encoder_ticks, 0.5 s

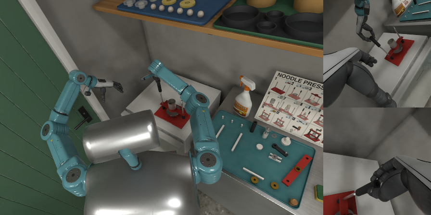R joints 91 7 -61 58 44 -82 37, 670 -65 220, 3 -3 -100, 100 9 3, 14, tips 16 32 124, 24 60 125, 6 60 125. L joints 94 42 -60 81 97 -84 -20, 552 198 271, 0 0 -100, -50 86 0, 96, tips 15 12 123, 21 -106 124, 4 -106 125. Torso joints 342. Base. Camera -199 -162 986, 65 8 -76, -5 -99 -15
3085,2130,1355,2708,2552,1117,2471,14,16,32,124,24,60,125,6,60,125,3113,2521,1371,2966,3150,1097,1820,96,15,12,123,21,-106,124,4,-106,125,342,0,0,2048

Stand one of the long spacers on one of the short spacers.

3071,2133,1352,2717,2545,1125,2477,0,16,45,120,23,55,124,6,54,122,3113,2521,1371,2966,3150,1097,1820,96,15,12,123,21,-106,124,4,-106,125,342,0,0,2048
